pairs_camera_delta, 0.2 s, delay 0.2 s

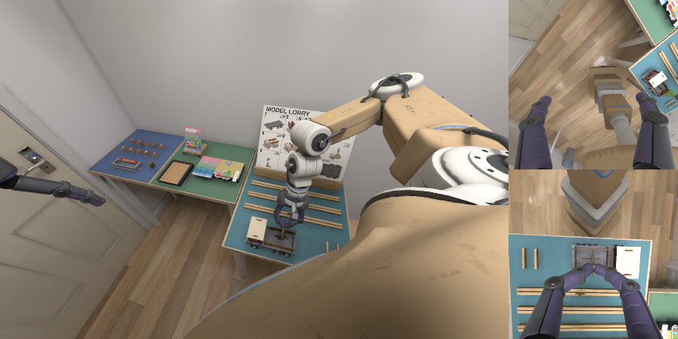R 103 181 560, -10 82 56, -97 -20 13, 0, tips 0 -7 146, 0 7 146. L -344 87 274, 0 67 74, 81 -44 39, 126, tips 0 75 146, 0 -74 147. Base. Head -36 48. Camera 1569, 0 -67 -75

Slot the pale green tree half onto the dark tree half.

R: position x=+0 y=+5 z=+6 rotation rx=+0.0 ry=-0.1 rz=+0.0 grip=+1 thumb thumb_x=+0 thumb_y=+12 thumb_z=-6 index index_x=+0 index_y=-18 index_z=-9 | L: position x=+0 y=+0 z=+0 rotation rx=+0.1 ry=+0.0 rz=+0.0 | base forward=+0 left=+0 turn_left=+0.0 | head pan=+0.1 tilt=+0.0
